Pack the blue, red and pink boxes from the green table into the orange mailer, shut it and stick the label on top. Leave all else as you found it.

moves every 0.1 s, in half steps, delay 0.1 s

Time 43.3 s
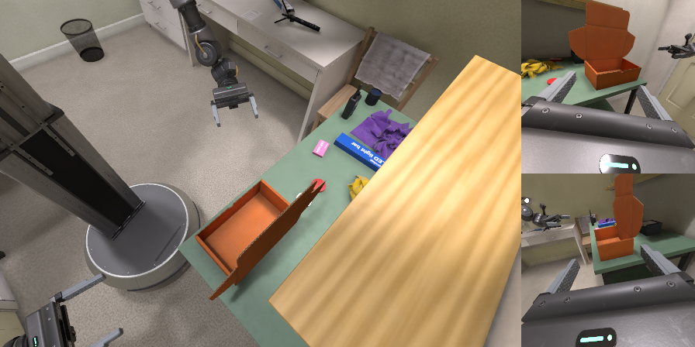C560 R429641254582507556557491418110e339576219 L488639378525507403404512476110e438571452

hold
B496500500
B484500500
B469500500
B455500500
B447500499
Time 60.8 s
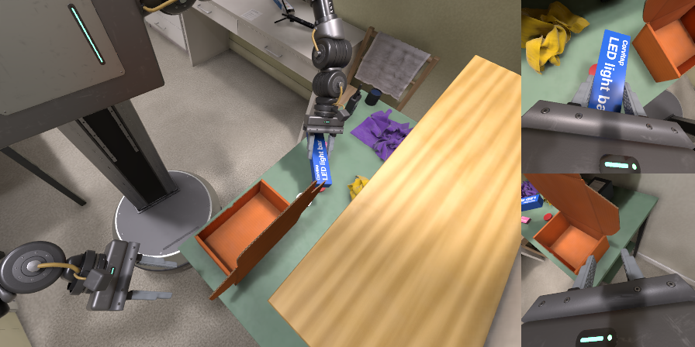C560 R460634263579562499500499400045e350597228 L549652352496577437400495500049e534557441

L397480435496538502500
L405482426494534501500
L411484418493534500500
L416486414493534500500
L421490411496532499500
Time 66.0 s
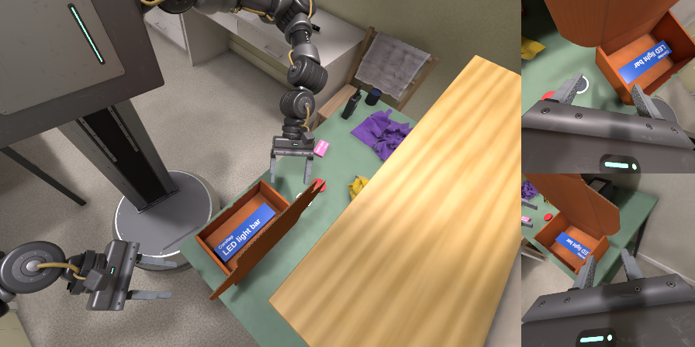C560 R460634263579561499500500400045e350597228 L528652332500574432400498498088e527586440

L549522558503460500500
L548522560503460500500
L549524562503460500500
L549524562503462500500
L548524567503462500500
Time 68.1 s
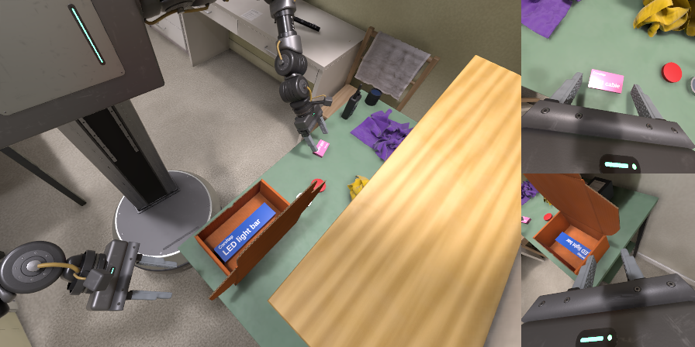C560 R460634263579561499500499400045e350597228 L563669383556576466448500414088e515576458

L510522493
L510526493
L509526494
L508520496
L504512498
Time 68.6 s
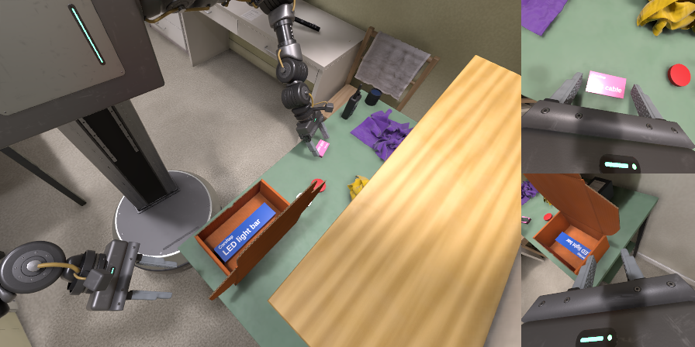C560 R460634263579562499500499400045e350597228 L565675382556576467449500414088e514583456

L501506498
hold
hold
L500498500500500500478
hold
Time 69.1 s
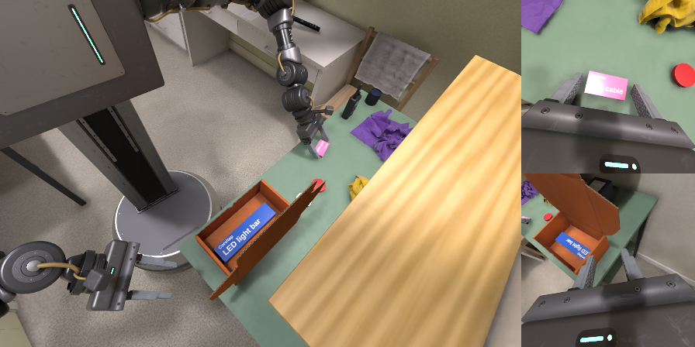C560 R460634263579561499500499400045e350597228 L566676382556576467449500414088e513586456

hold
hold
L500500500
hold
L500500500498500499496
hold
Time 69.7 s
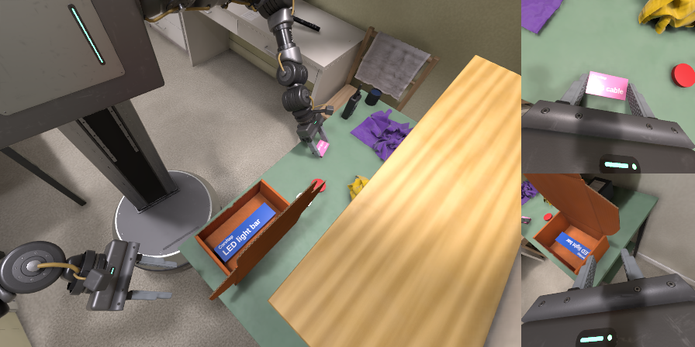C560 R460634263579562499500499400045e350597228 L566676381556576467449500414069e513585456

L500500500500500500500
hold
hold
hold
L500492500
L497484498
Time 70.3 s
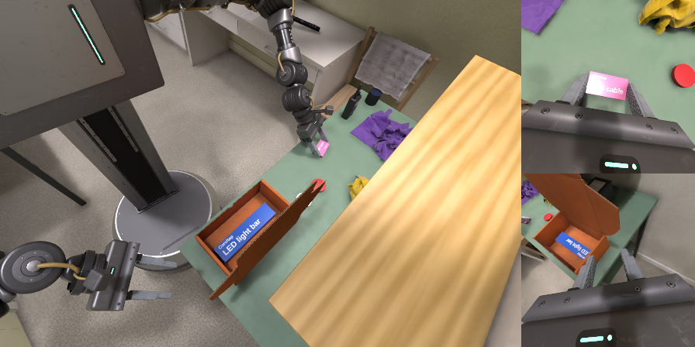C560 R460634263579562499500499400045e350597228 L566676381557575467449500414069e513586456

L489472485500502500500
L479462468500502497500
L464458441498504496500
L452458423498506496500
L443460412498506496500
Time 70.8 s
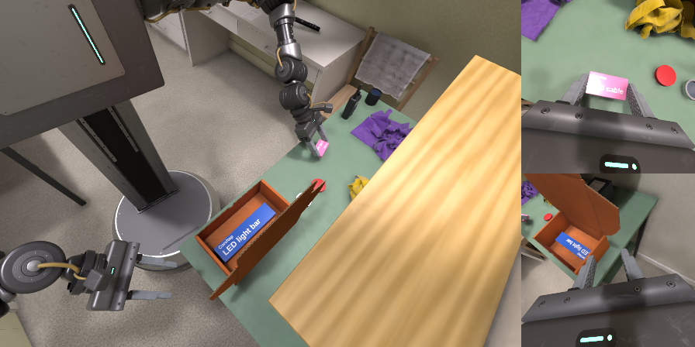C560 R460634263579562499500499400045e350597228 L562669375557575465448500415069e515583456

L441460408498508496500
L439460406495508496500
L439460406495508496500
L438460408497508498500
L437460407498508496500
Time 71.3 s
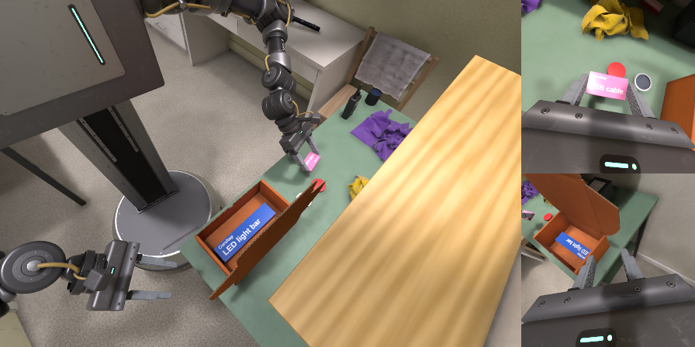C560 R460634263579562499500499400045e350597228 L547659353557572460443500418069e512598449

L438462405498508499500
L436468404498508499500e470594419
L441474405500510500500e449602406
L438484408500510503500e445600398
L443488404500508503500e465576388
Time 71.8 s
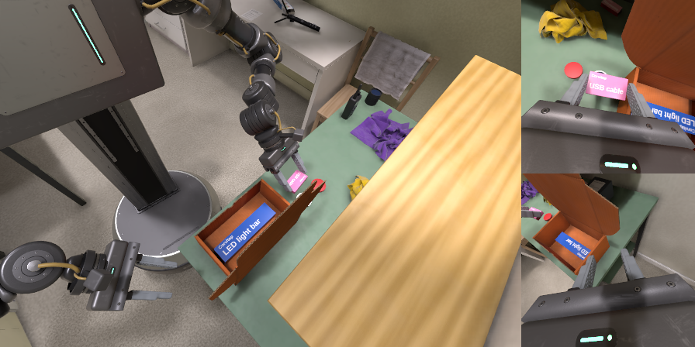C560 R460634263579562499500499400045e350597228 L532651329555571456437501422069e505621431

L444500400504510505500e479558383
L447516400505510506500e477546389
L453518404505510506500e481532397
L469516428504508505500e486518423
L478516452504506505500e485514452
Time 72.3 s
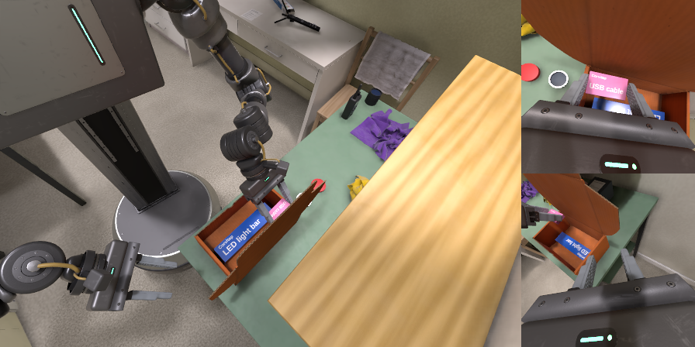C560 R460634263579562499500499400045e350597228 L519651305549574454431501427069e500635403

L489510477e494506478
L496504492
hold
hold
hold
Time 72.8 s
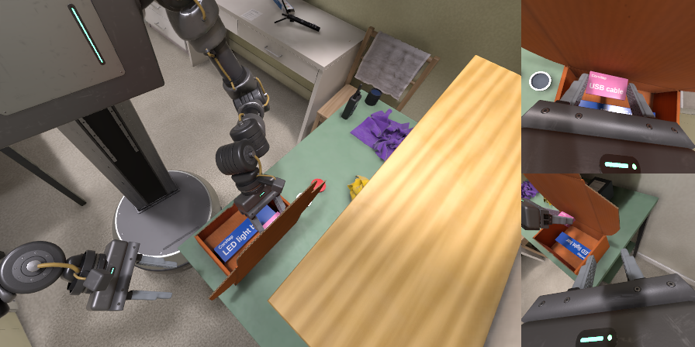C560 R460634263579561499500499400045e350597228 L516653298546576454429500429069e498636396

L500510500
L500524500
L498544499
L497560498
L500572500
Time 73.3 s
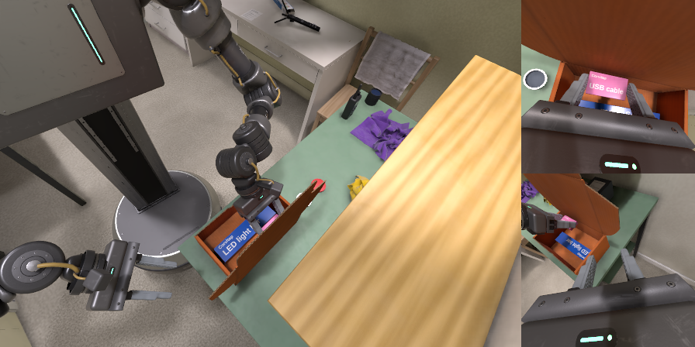C560 R460634263579561499500499400045e350597228 L515659298547575454430501429069e507631397

L499576502e592416465
L499566504e555444468
L498550506e526470477
L500528503
L499516502500500500514
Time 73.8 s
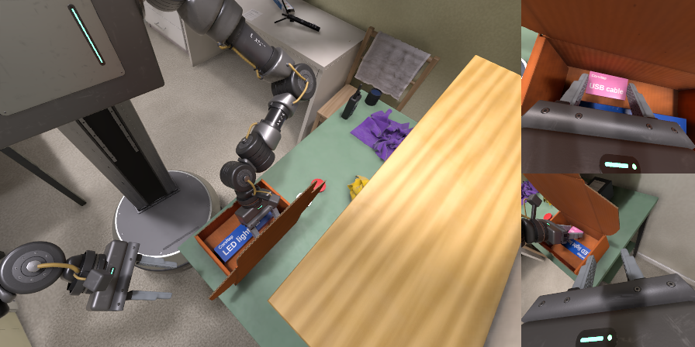C560 R460634263579561499500499400045e350597228 L516674299547575454429500429069e528613389

L498508499
hold
hold
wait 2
L500488500
L500476500
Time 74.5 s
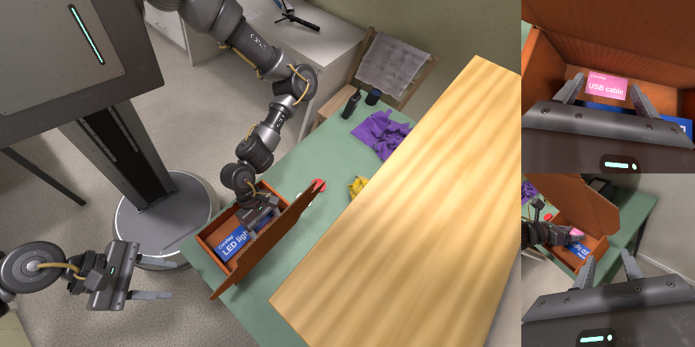C560 R460634263579562499500499400045e350597228 L516676298547575454429500429083e528612388

L498456499
L498442499499500502500
L500430503
L507418515498502496500
L519416536496504492509
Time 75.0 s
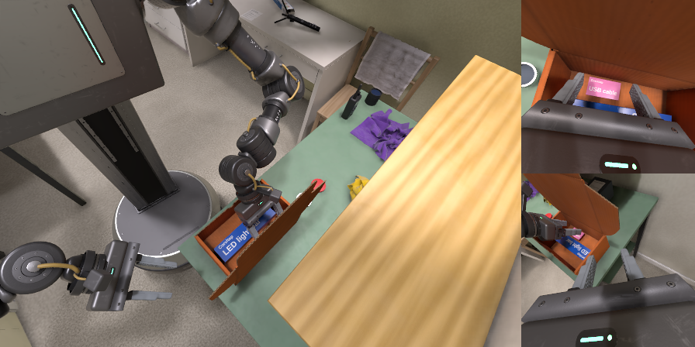C560 R460634263579562499500500400045e350597228 L515665298546576453429499429083e519622395

L536428556494508488500
L546450566492510487500e456506587
L552468560494510488500e455508571
L550486554496508492500e478496558
L551494552498508493500e510472561
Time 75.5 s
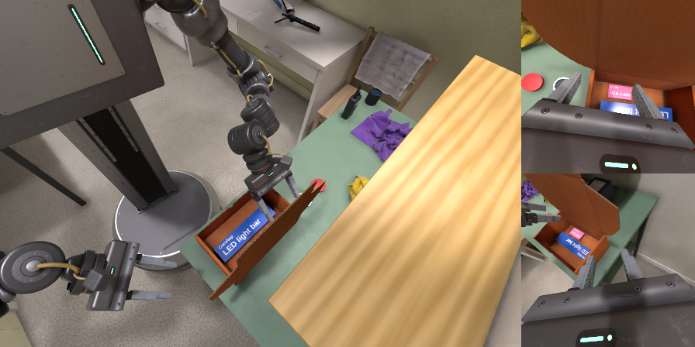C560 R460634263579562499500499400045e350597228 L524650311548570447425502434092e500632413

L563502556499510494500e531450577
L577514561501510496500
L586528555502512497500
L590540543501512498500
L594544521501512498500
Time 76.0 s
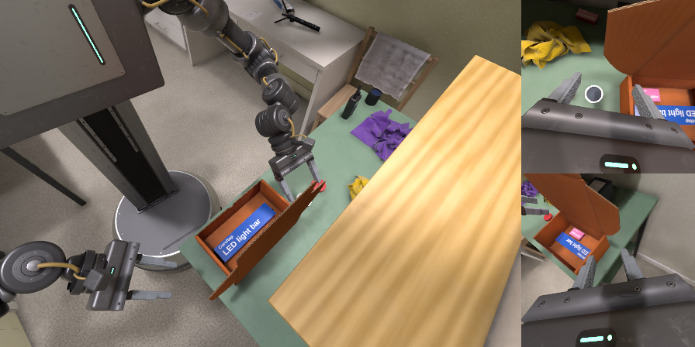C560 R460634263579561499500499400045e350597228 L540652325546568443419505441092e504622430

L597540499501510498500
L600530479500508500500
L598520460500508500500
L593512444499506502500e543504420
L588506430499504502500e541506406
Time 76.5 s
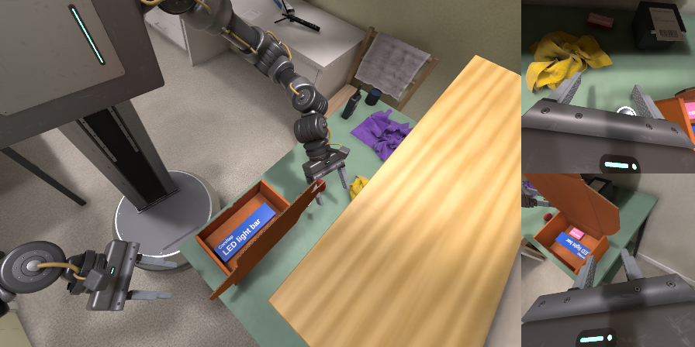C560 R460634263579562499500499400045e350597228 L565661324541568439414506449092e513617426

L580504420499504502500e538504397
L577504415499502502500
L572510414498500503500
L571514413498500503500
L566520419499500504500
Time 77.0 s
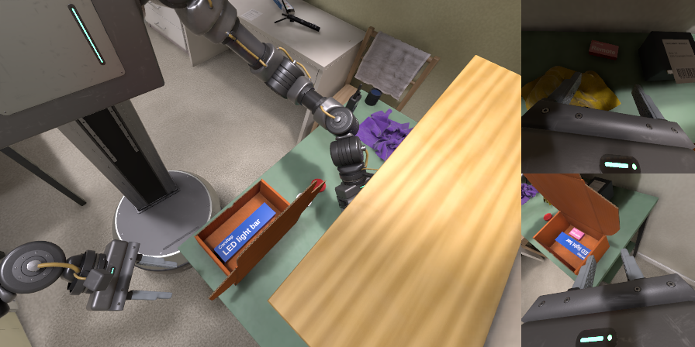C560 R460634263579562499500499400045e350597228 L585663304538567437413503451092e523617400

L559522426
L544520443500498503500
L530516462
L515508483
hold
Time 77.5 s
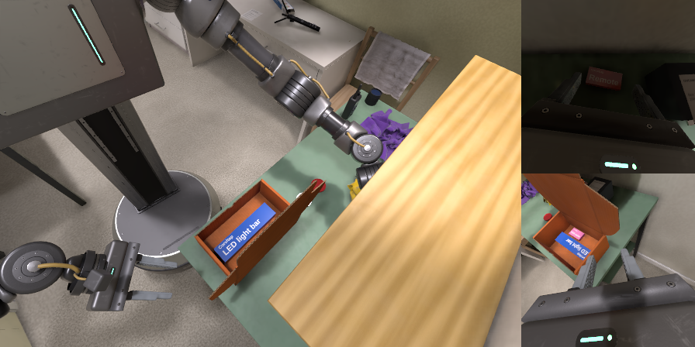C560 R460634263579562499500499400045e350597228 L599668288536568436413500451092e529610375

L500500500500500500500
hold
hold
hold
L501504498
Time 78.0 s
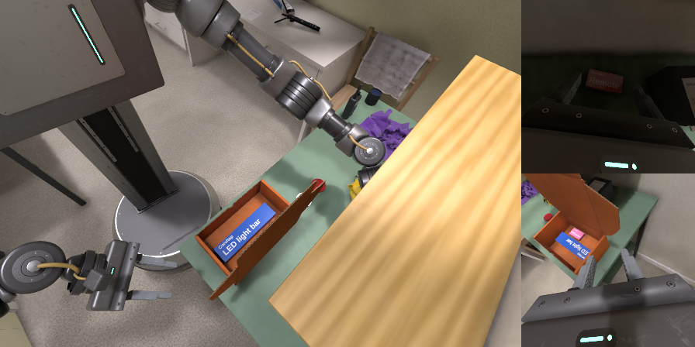C560 R460634263579562499500500400045e350597228 L599669287536568436413500451092e529609373

L505508494
L508514489
L512520484
L512526484
L509528487
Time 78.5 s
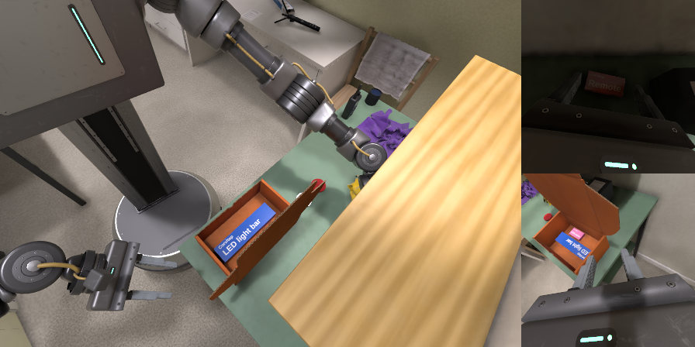C560 R460634263579562499500499400045e350597228 L601672285536568436413500451092e529607368

L504522491
L504512495500500500500
hold
L502502501
hold
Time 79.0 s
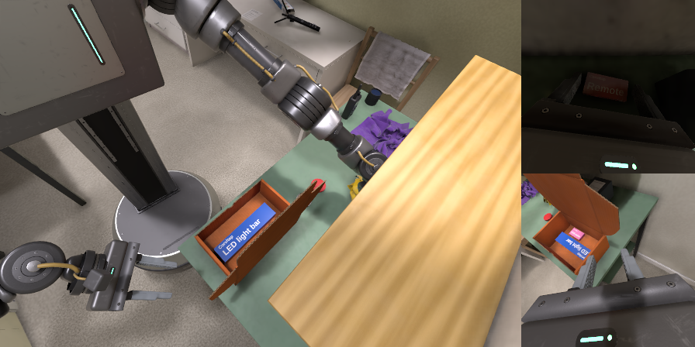C560 R460634263579561499500499400045e350597228 L602676283536568436413500451092e529600356

L500500500500500500479
hold
hold
hold
hold
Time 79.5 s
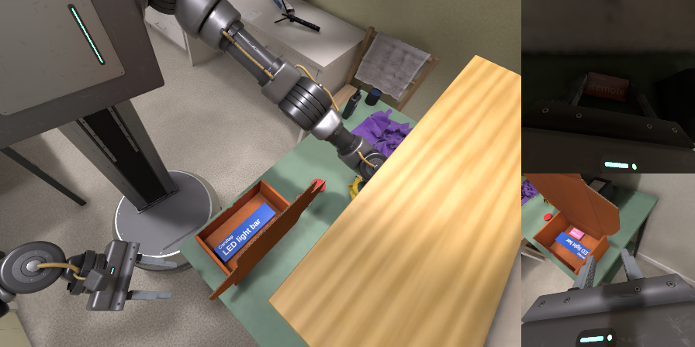C560 R460634263579561499500499400045e350597228 L602676283536568436413500451073e529600356

hold
L498492499500500500497
L497482500500502500500
L488464503497506498500
L476448510495512496500
L451442526492522497500
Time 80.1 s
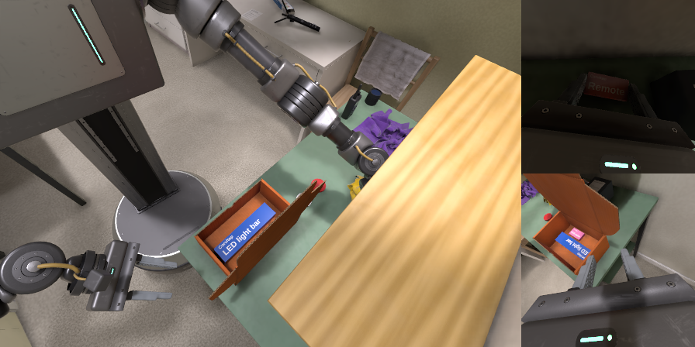C560 R460634263579562499500500400045e350597228 L601672283535567435412500453073e529604363

L435444542491530496500
L418458562494534498500
L413472572498536499500
L411484581500536500500
L412492584500534503500
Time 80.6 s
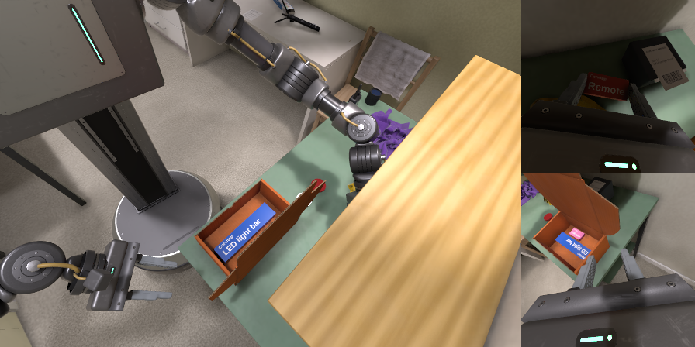C560 R460634263579561499500499400045e350597228 L583661297519564426403501477073e529610392

L410494586504534505500
L409494585505532504500e490482589
L405490579505532504500e489478583
L400488576505534504500e490474579
L399482567505534506500
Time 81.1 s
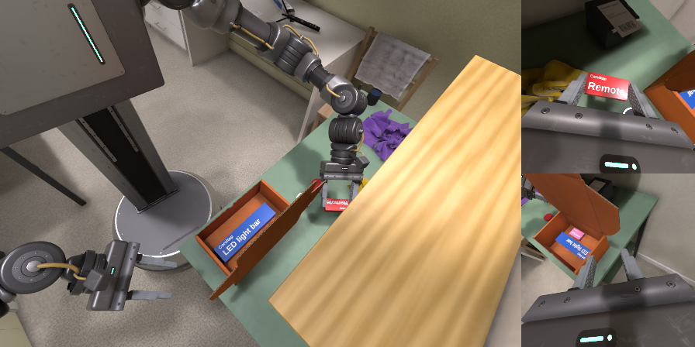C560 R460634263579561499500500400045e350597228 L560659317497567426400500504073e527607417

L396476558505534506500
L391470542504534505500
L388468522502536504500
L388470495500536503500
L394474470499536502500
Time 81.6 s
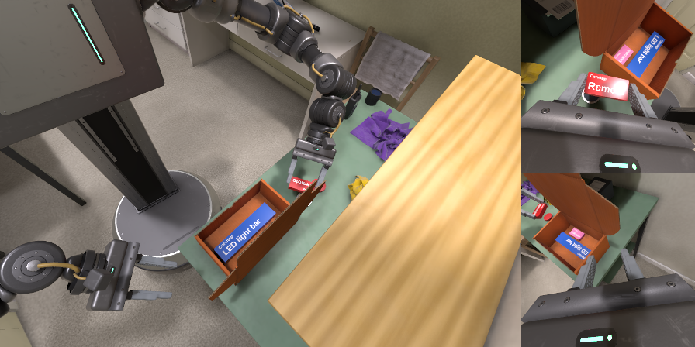C560 R460634263579561499500499400045e350597228 L534652328474569433405496532073e526599430

L398482446499534502500e506536440
L406492432497532500500e506544420
L412502421496530499500e508542407
L416508419497530498500
L421512418497528498500
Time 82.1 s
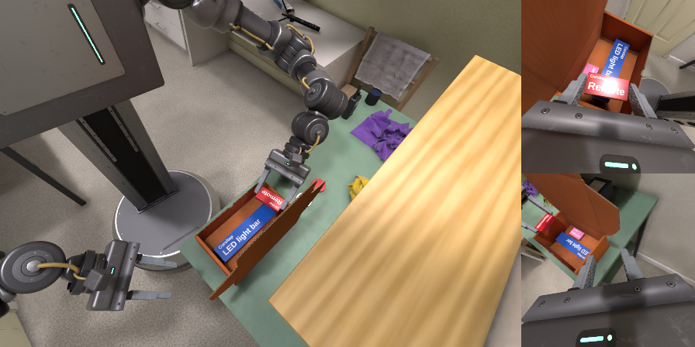C560 R460634263579562499500499400045e350597228 L510650313457568441418498557073e528606416

L429512424497524498500e499528403
L446510441498518499500
L467506461498512499500
L484502481
L495502494500502500500
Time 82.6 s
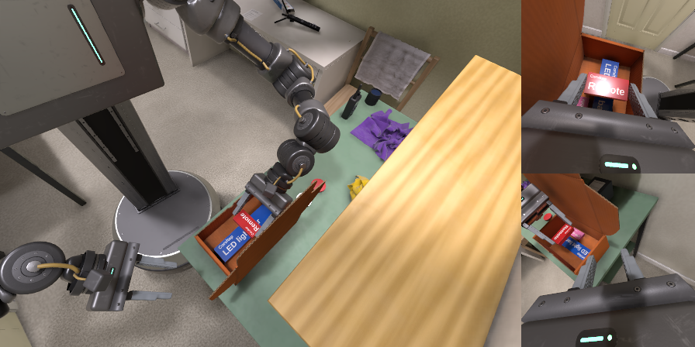C560 R460634263579562499500500400045e350597228 L496653298449568448429500570073e528612395

hold
hold
hold
L500512500
L500528500
L500550500
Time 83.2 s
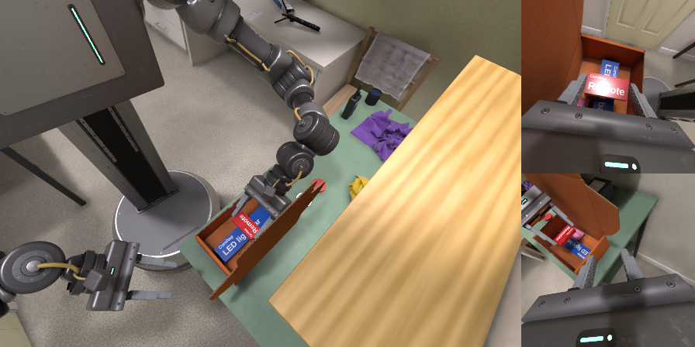C560 R460634263579561499500499400045e350597228 L495654298448568448429500570073e527613394

L502564501
L500562500500502500500
L500546500
L500528500
L500516500500500500515
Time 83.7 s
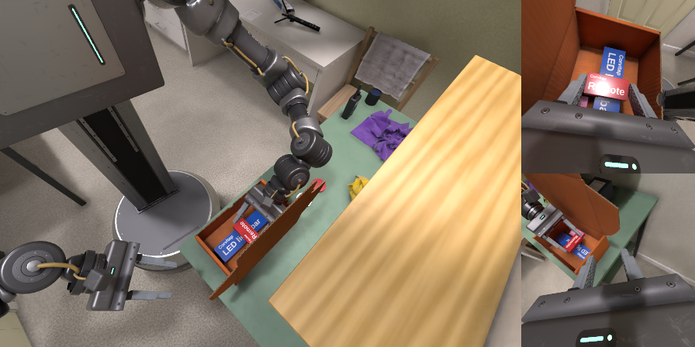C560 R460634263579562499500499400045e350597228 L496667298448568449430500571073e524617393

hold
hold
hold
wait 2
L500490500
L499476502
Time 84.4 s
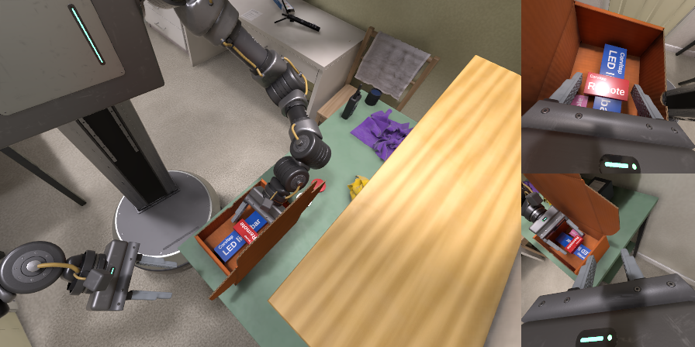C560 R460634263579561499500499400045e350597228 L496669298448568449430500571088e523617393

L500452500
L499432502500498500460
L500416500500500500460
L500412500500500500460e536456499
L500430500e532460496
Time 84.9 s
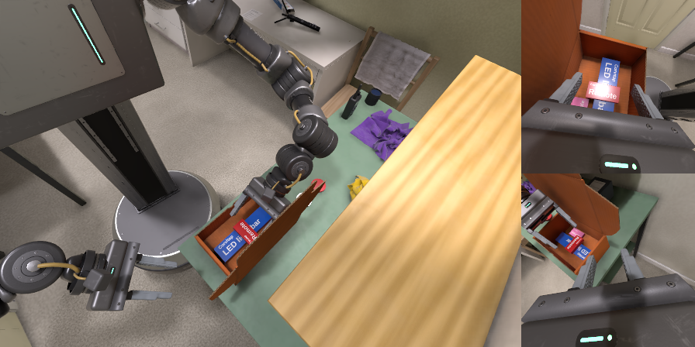C560 R460634263579561499500499400045e350597228 L496654298448568448429500571088e527613394

L500454500
L500478500500500500460
L501490498500500500473
hold
hold
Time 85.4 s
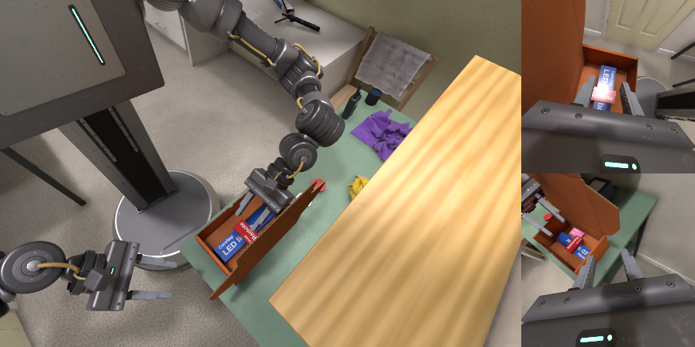C560 R460634263579562499500499400045e350597228 L496645298448568448429500571045e532607393

hold
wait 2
B496500503
B484500511
B469499523
R497494508 L496496509 B455499533
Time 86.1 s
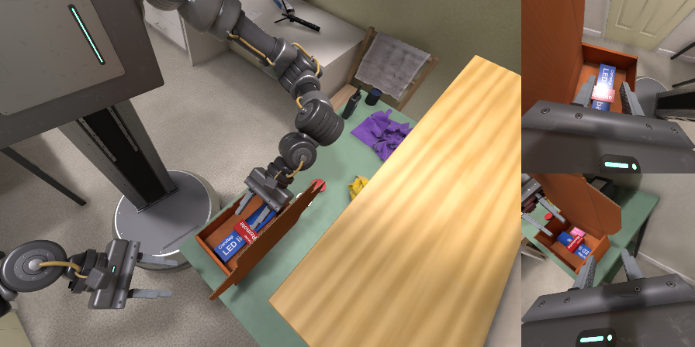C560 R460634265579562501501500400045e350597230 L495646300449568448429499570045e530607396

B447498538
R499498504500500500500 B445498539
R500500500 B451498536
B461499526
B476500516
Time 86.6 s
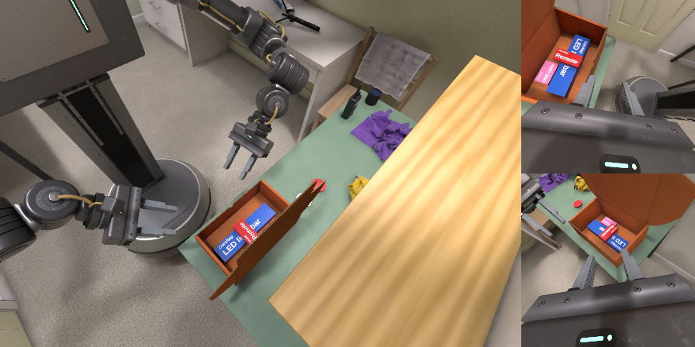C560 R455633296578562511514499401045e352597245 L485645336456568441420500560045e507607435

R499502494 L502502494
hold
hold
hold
hold
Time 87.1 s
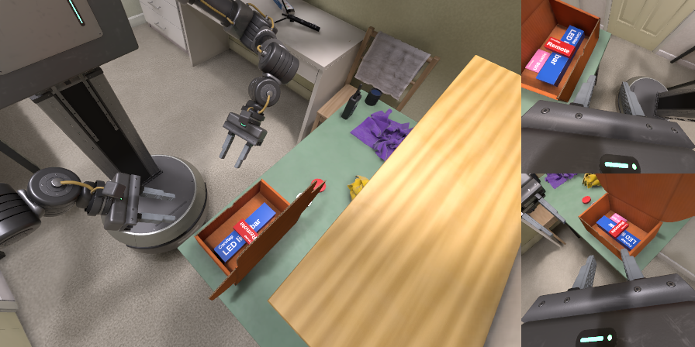C560 R454634302578562513517500401045e351597249 L483646342458568440418500557045e502607443

hold
hold
hold
R506500485500502500500 L515496496500496500500
R511496468 L534492495497490500500
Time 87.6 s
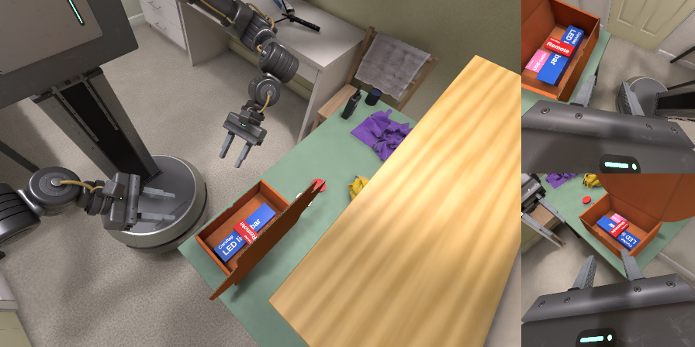C560 R453634302578562513517500401045e351597249 L483645343458568440418500557045e502607443

R521496441500506497500 L564486490497482500500
R531496416500508497500 L592482485496476502500
R537496398501510498500 L610476481494472501500
R542492392500512497500 L617474479492468501500
R543492393501512496500 L617474479492468501500
